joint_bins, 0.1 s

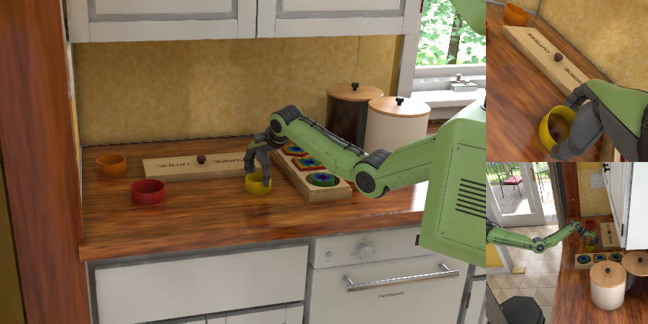R joints 48 16 58 -71 17, 709 -341 38, 0 0 -100, 90 -43 0, 69, tips 15 4 124, 24 88 125, 6 88 125, -10 40 66. Torso joints 750. Base. Camera -109 891 710, 53 -75 -39, -81 -59 2

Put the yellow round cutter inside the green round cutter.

128 128 128 127 128 139 128 130 128 128 127 128 128 127 128 128 128 127 128 128 128 128
